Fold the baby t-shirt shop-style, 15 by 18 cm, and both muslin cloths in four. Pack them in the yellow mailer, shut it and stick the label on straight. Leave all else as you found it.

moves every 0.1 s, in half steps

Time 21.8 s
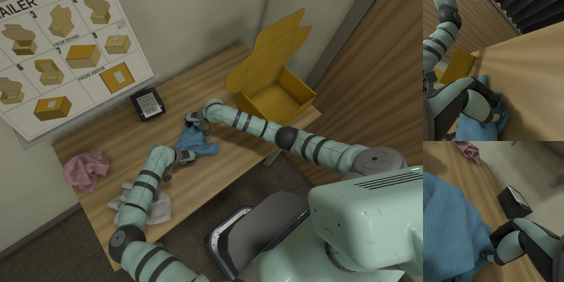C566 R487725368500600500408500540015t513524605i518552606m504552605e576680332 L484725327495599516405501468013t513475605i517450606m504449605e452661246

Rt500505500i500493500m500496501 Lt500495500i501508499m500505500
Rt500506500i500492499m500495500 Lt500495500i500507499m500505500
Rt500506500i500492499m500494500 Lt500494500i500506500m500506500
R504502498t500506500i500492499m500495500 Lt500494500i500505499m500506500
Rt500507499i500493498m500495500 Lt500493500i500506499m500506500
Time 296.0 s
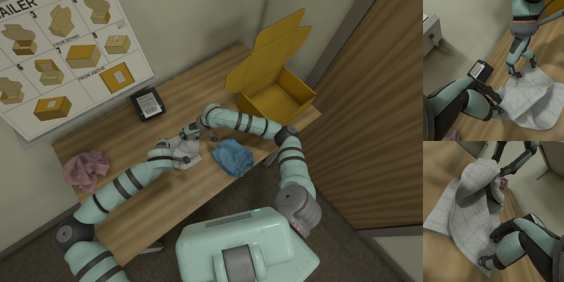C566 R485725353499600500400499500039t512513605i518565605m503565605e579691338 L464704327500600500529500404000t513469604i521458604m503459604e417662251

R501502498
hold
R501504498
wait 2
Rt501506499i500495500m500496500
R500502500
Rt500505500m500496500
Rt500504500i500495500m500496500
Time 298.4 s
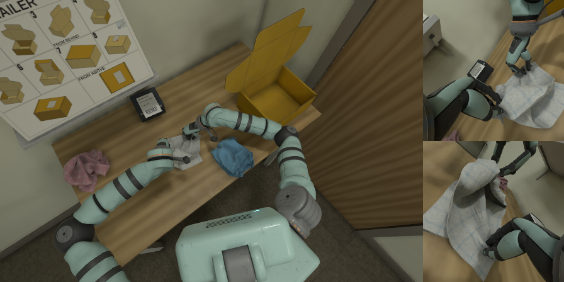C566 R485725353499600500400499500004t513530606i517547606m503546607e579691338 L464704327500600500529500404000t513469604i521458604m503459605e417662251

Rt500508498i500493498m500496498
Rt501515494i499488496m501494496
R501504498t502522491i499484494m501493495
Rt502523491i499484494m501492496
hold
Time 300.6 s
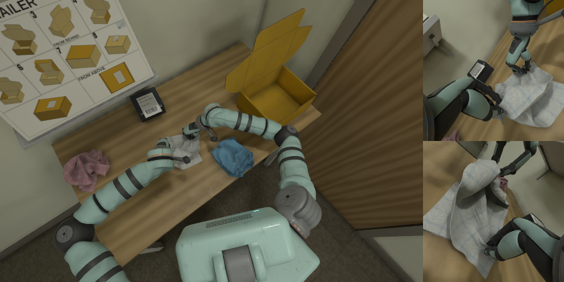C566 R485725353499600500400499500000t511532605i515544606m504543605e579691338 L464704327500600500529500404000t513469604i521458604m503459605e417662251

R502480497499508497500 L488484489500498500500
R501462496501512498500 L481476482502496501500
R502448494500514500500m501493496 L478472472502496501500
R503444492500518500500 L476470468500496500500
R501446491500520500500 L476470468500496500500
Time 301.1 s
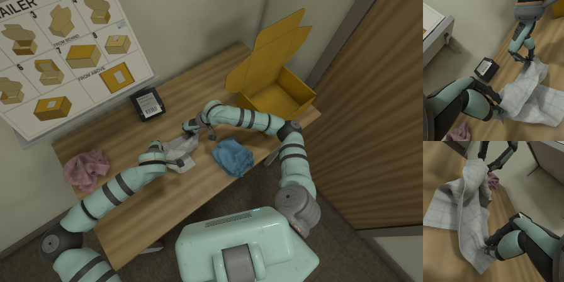C566 R486715353500600500401500513000t511533604i518543606m503542605e580684340 L459698322500600501532500405000t513469604i521458604m503459605e413658246

R502446487500520500500 L477472467500496500500
R503446482498520499500 L478472465498496499500
R506446477498522499500 L479470464497496501500
R507448473500522500500 L480470462499496502500
R508450471501522498500 L482470459500496500500
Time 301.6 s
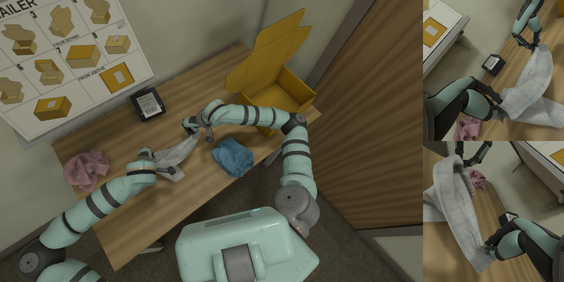C566 R487701348500600500405500533000t511533604i518543606m503542605e581675342 L454691312500600500535500406000t513468604i521458604m503459605e408652238

R506452470501522498500 L482472459500496500500
R509454470500522500500 L482474459500496500500
R512458469500520500500 L486474461498496499500i495511495
R513460468500520500500 L487476462497496501500
R516464467500520500500 L487476462t503479491m501507497
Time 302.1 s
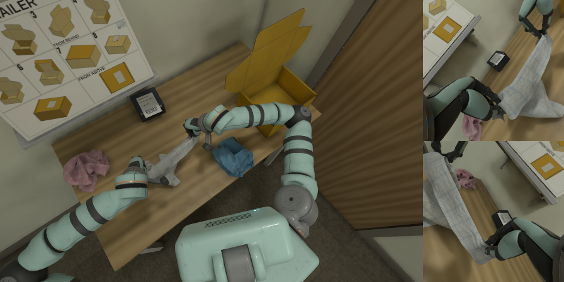C566 R490688339500600500415500553000t511533604i519543606m503543605e580664344 L449684301500600500539500408000t512468604i517455605m503460604e404645229

R518466467498518499500 L487476462500498500500i498515494
R519466462499518497500 L490478462500498500500
R521466459501518498500 L491480460499498502500i499517493
R521470456500516500500 L493482464500496500500t501480491m502505497
R518476464498514499500 L496484471
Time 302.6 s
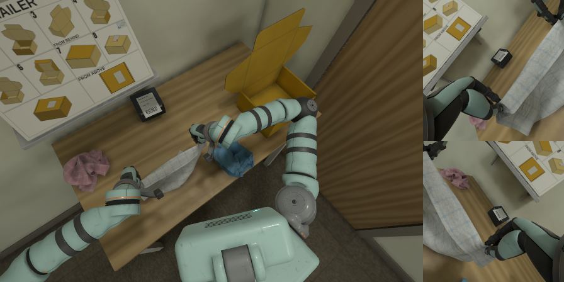C566 R496680329500600500425500566000t511533604i518543606m503542605e580652344 L447679291500600501541501409000t514466604i519455606m503461604e401641219

R514484473498510499500 L499488480
R507490486 L501494488m500506497
hold
hold
hold
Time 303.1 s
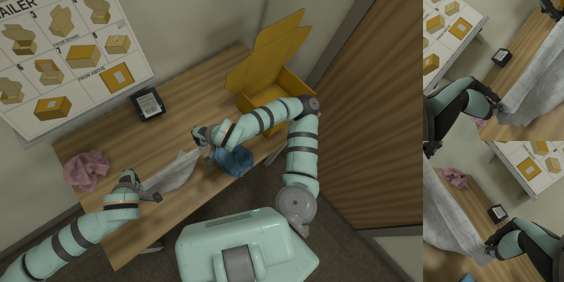C566 R497679326501600499427501569000t511533604i518543606m503542605e580649343 L447678289500600500541500409000t514466604i519455606m503462604e401639217

hold
hold
R501496498 L501496498
R502486497e499488497 L501486498e504486498
R503470495502502501500e507462490 L502470497e508464491
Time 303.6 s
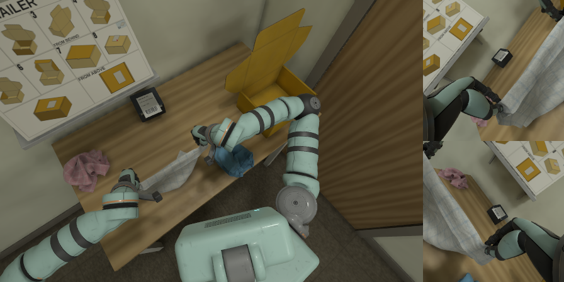C566 R497677326501600499427501569000t511533604i518543606m503542605e580648343 L447677289500600500541500409000t514466604i519455606m502462604e401638217

R503456495e511442484 L502456494502500501500e512450486
R505446493502500501500e511434481 L503446492e513442485
R502448494e507442483 L503448495e514448488
R498452499e505450486 L501452498e511452491
R499456502e505450486 L499456502e511452491
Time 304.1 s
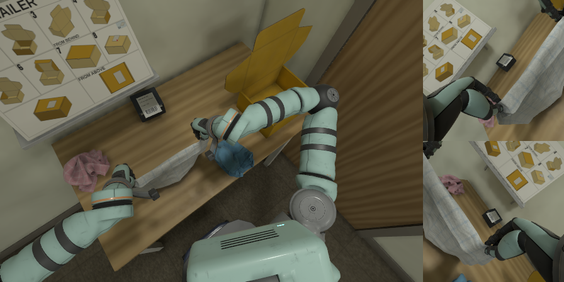C566 R497664325500600501428499569000t511533604i518543606m503542605e583631338 L448664288500600501542501409000t514466604i519455606m502462604e405622212

R500456500e505450486 L499456502e511454491
R501460498e504458488 L501462498e510460492
R501462498e502460490 L501464496e509462494
R501458498e502454490 L499456497e510458492
R500462500e502458490 L500460500500500500500e509460494
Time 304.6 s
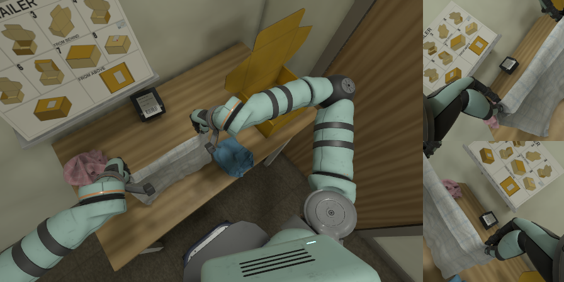C566 R497652326500600500428500569000t511533604i518543606m503542605e585617335 L447652289500600501541501409000t514466604i519455606m502462604e408609210

R498468499e501464491 L500468500e508464496
R500476500498500499500e500466493 L500476500e507468497
R500488500e499480497 L498488499500500500500e504484501
Re499494502 Le502496501
hold
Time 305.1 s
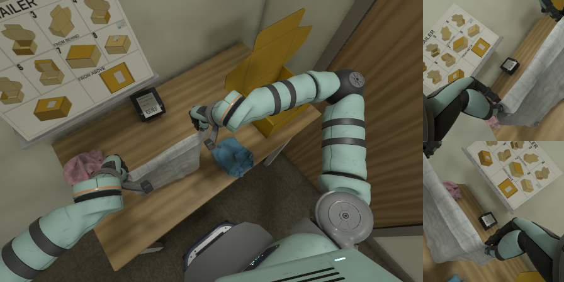C566 R497649326501600499428501569000t511533604i518543606m503542605e585610333 L447648289500600500542500409000t514466604i519455606m502462604e410603209

hold
L501494498
hold
L502494497500500500500
hold
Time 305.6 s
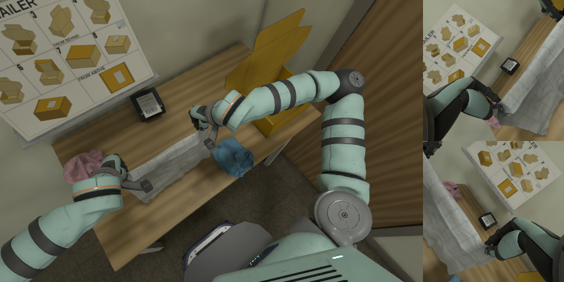C566 R497649326500600500428501569000t511533604i518543606m503542605e585610333 L447648289500600500542500409000t514466604i519455606m502462604e410603209

hold
hold
hold
hold
hold
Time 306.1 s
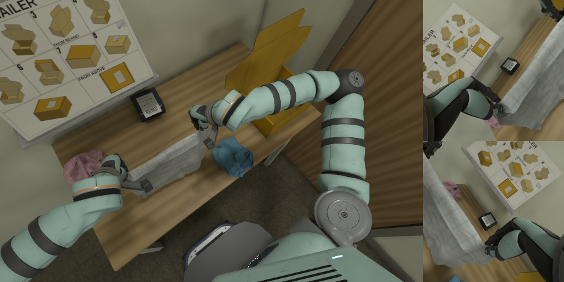C566 R497649326500600499428501569000t511533604i518543606m503542605e585610333 L447648289500600500542500409000t514466604i519455606m502462604e410603209

hold
hold
hold
hold
hold
